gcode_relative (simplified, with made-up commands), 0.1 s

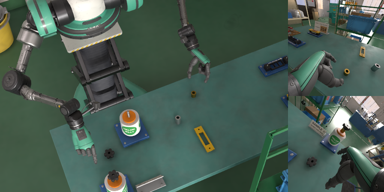R 616 -217 110, 0 0 -100, 100 2 0, 73, tips 15 -13 123, 16 106 123, 6 44 74, -10 40 66, -22 39 60. L 449 364 69, 48 -47 -74, -70 -71 0, 42, tips 15 -8 125, 15 -86 125, 6 -44 74, -10 -40 66, -22 -39 60. Base. Camera 1584 -263 1813, -54 17 -82, 39 92 -7

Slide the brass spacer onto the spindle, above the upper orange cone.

T1 G91 G1 X0.0 Y0.0 Z0.0 A0.0 B0.0 C0.0 S72.2
T2 G91 G1 X1.8 Y-1.8 Z-1.7 A0.0 B0.0 C0.0 S41.5
T2 M100 (thumb) 0.0 -1.1 0.0
T2 M100 (index) 0.0 1.1 0.0
